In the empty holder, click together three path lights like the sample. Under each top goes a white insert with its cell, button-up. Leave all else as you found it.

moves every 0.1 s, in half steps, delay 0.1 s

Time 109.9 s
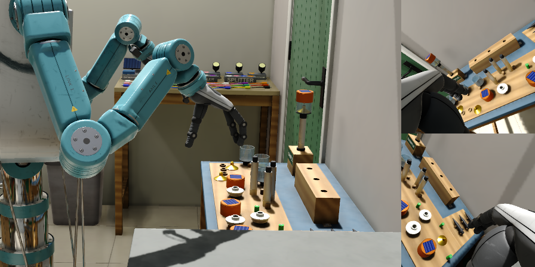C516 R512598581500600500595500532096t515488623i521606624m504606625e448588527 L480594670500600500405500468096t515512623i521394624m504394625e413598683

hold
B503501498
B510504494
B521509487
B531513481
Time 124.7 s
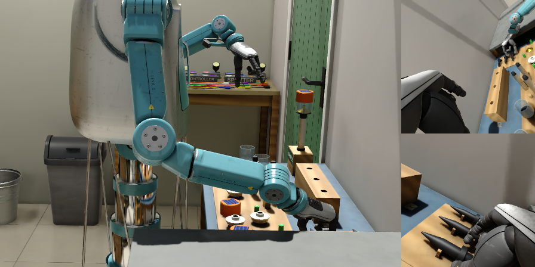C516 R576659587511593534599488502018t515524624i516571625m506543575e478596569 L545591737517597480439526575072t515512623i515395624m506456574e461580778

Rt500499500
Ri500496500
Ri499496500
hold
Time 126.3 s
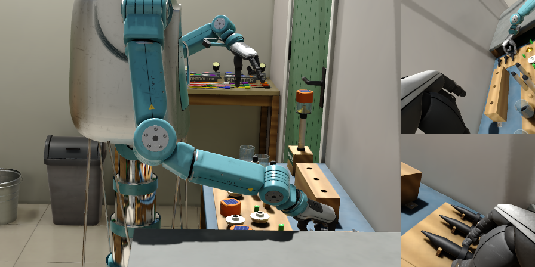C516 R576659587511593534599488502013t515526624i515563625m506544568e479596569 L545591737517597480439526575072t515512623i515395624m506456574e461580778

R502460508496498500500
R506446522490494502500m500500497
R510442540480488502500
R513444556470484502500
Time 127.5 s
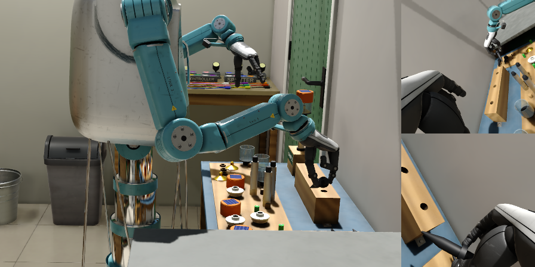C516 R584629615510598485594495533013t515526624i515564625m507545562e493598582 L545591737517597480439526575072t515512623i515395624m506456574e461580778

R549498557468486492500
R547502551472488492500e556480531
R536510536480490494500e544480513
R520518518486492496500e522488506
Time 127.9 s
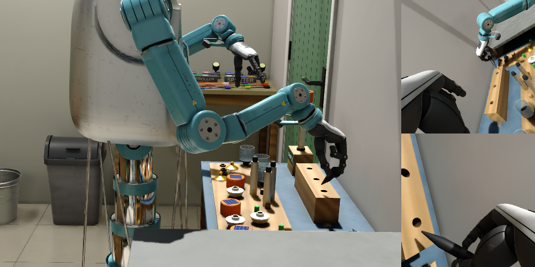C516 R594627626518591464590499543013t515526624i515564625m507545562e506595591 L545591737517597480439526575072t515512623i515395624m506456574e461580778

R508518508
R502508504498498498500
R500502500
hold
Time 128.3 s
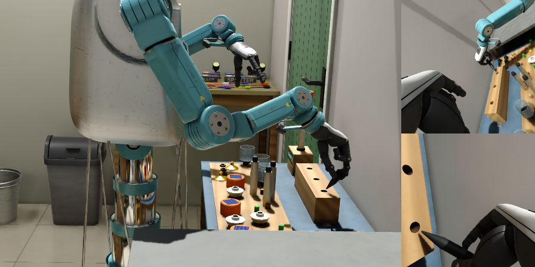C516 R597630629521588458589500546013t515526624i515564625m507545562e509593592 L545591737517597480439526575072t515512623i515395624m506456574e461580778

hold
hold
hold
R496510508e504498496
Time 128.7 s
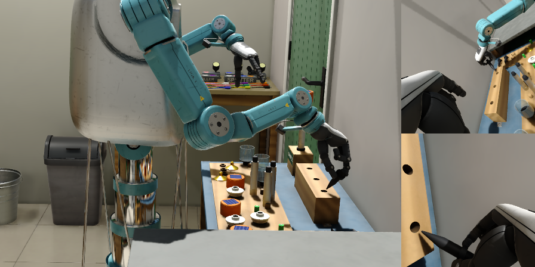C516 R597630628522588459589500546013t515526624i515564625m507545562e509593592 L545591737517597480439526575072t515512623i515395624m506456574e461580778

R490520516e506496494
R488520524e502500502
R486514528e498504514
R484508534e496506520
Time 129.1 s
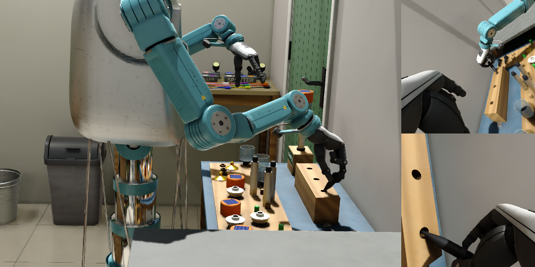C516 R595634632522588458589500546013t515526624i515564625m507545562e509593592 L545591737517597480439526575072t515512623i515395624m506456574e461580778

R482502534
R482506534
R484516530
R488528520
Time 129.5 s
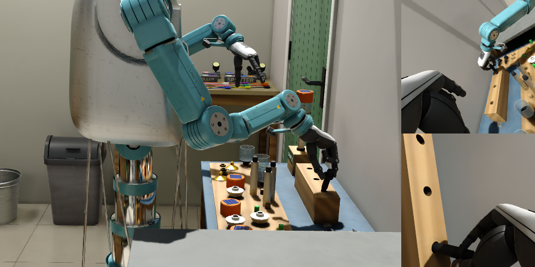C516 R591635639522588458589500546013t515526624i515564625m507545562e508594596 L545591737517597480439526575072t515512623i515395624m506456574e461580778

R494536512
R498536504
R500530500
R500516500
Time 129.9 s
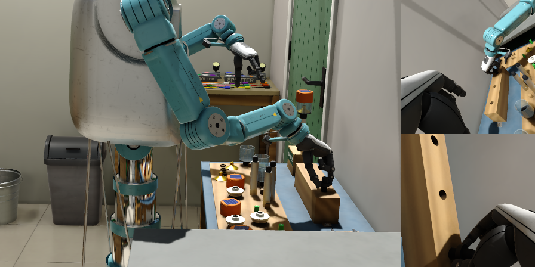C516 R590641641522588458589500546013t515526624i515564625m507545562e507595599 L545591737517597480439526575072t515512623i515395624m506456574e461580778

hold
R498502500
hold
R500500500
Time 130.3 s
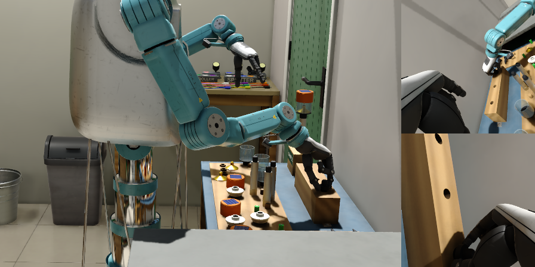C516 R590644641522588459589500546013t515526624i515564625m507545562e506596599 L545591737517597480439526575072t515512623i515395624m506456574e461580778

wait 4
R500502500t502509498i501493498
R500504500t500503499i500497499
Rt500499500i500501500
Ri500501500
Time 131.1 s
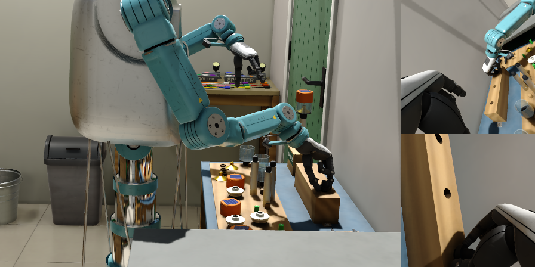C516 R590644641522588459589500546014t516526624i515564625m507545562e506596599 L545591737517597480439526575072t515512623i515395624m506456574e461580778

Rt500498500i500502500
Rt500498500i500502500
Rt500495500i500506500m500500501
R500492500t500494500i500507500m500499506
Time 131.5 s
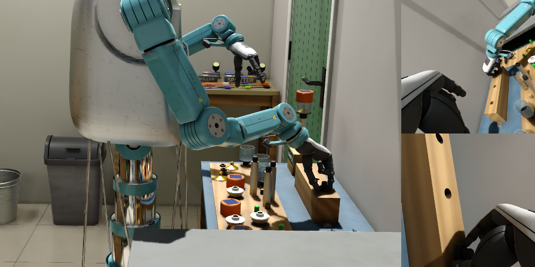C516 R590644641522588459589500546017t515524624i515566625m507545562e506596599 L545591737517597480439526575072t515512623i515395624m506456574e461580778

R500478500t500496500m500500507
R500464490502502502500i500503500m500500507
R502456470510504504500m500500506
R503460446520508506500i500501500m500499505
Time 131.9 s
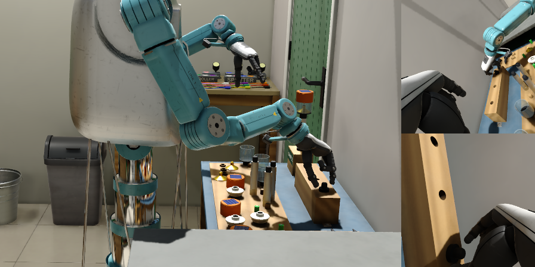C516 R590640641521589459589500546025t515519624i515573625m507544569e506595598 L545591737517597480439526575072t515512623i515395624m506456574e461580778

R503474424526512508500
R503482410532516508500
R505484406534516506500t500501500e479490426
R503490406534516506500
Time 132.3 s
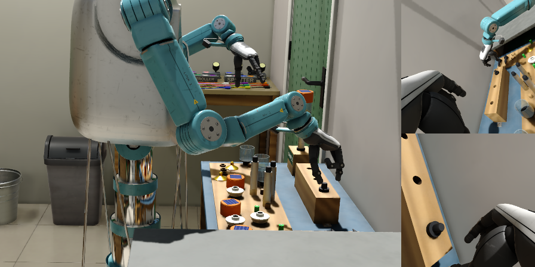C516 R590634627513596475592497538025t515519624i515574625m507543574e504595586 L545591737517597480439526575072t515512623i515395624m506456574e461580778

R501498408534516506500
R499510410534518504500
R499520412534518502500
R499532416534518502500
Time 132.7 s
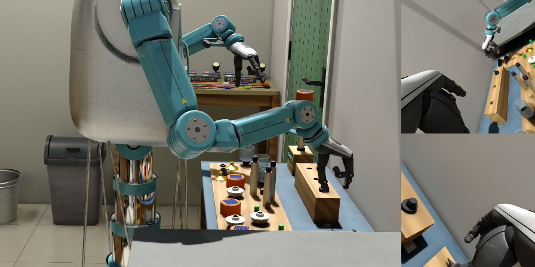C516 R590633608508600498596493525024t515519624i515574625m507543574e498593572 L545591737517597480439526575072t515512623i515395624m506456574e461580778

R497542418534518502500
R497548428534516500500
R497550444530516498500
R498548464522514498500
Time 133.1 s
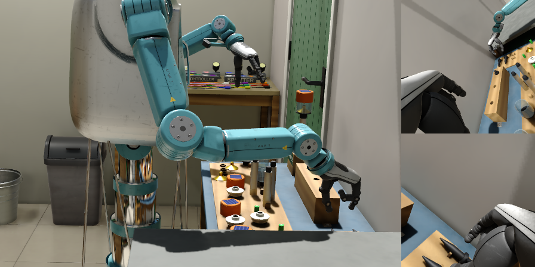C516 R590641592508597523599490511024t515520624i515574625m507543574e492591564 L545591737517597480439526575072t515512623i515395624m506456574e461580778

R498540484514508498500
R498528496508504500500
R498514500504502500500
R500504500
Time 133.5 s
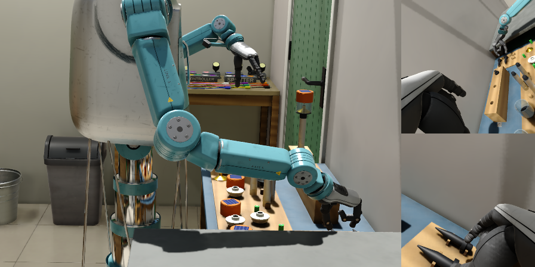C516 R589650587511593534599488502024t515520624i515574625m507543574e491591565 L545591737517597480439526575072t515512623i515395624m506456574e461580778

hold
hold
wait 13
R500510500
R498520502500502500500t500503500i500498500
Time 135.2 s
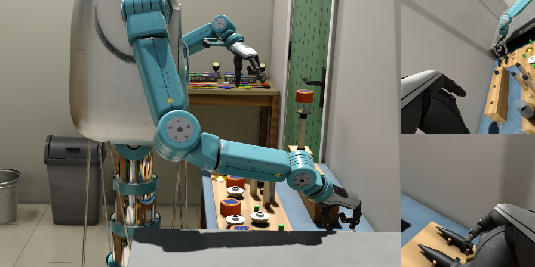C516 R589650587511593534599488502024t515520624i515574625m507543574e491591565 L545591737517597480439526575072t515512623i515395624m506456574e461580778

R498530502t500505500i500496500
R500536500i500496500
R500532500t500504500i500496500
R500522500t500504500i500496500
